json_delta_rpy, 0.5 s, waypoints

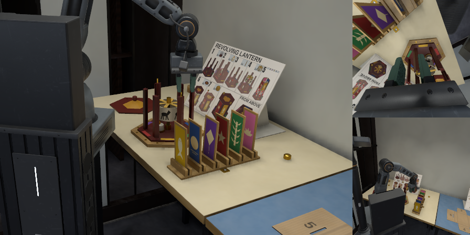R 93 -363 1031, 1 0 -100, -25 97 0, 30. Base. Camera -1200 -533 1449, 92 14 -37, 16 -99 2

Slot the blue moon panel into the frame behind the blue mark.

{"arm": {"position": {"x": -92.3, "y": -49.0, "z": -21.5}, "rotation": {"roll": -0.1, "pitch": 0.3, "yaw": 21.7}}, "base": {"forward": -0.1, "left": 0.0, "turn_left": 0.0}}
